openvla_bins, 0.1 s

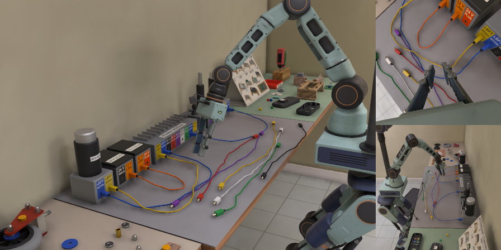R 42 88 1480, -28 95 11, -56 -26 78, 25. Base. Camera 661, -3 -94 -33

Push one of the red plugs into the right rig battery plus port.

127 134 111 127 114 123 47 128 128 128
